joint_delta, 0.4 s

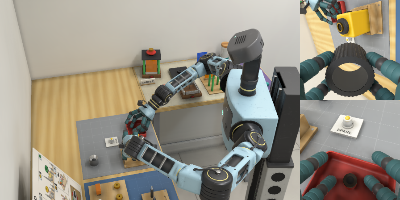R joints 23 68 -46 118 -133 30 -72, 520 -196 36, 66 45 -60, 56 -83 0, 55, tips 19 -36 131, 19 36 131, -19 27 131, -19 -27 131. L joints 116 61 -115 105 -43 46 120, 509 122 222, 20 -73 -65, 2 66 -75, 39, tips 18 27 130, 19 -28 130, -19 -26 130, -19 26 131. Torso joints 643. Base. Camera 379 1243 1302, 3 -79 -61, -100 -3 -1

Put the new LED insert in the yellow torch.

R567486504503577558455487t500506500i500493500m500498499r500501500 L500500500499501500499485t499488497i502519494m502516495r502483495
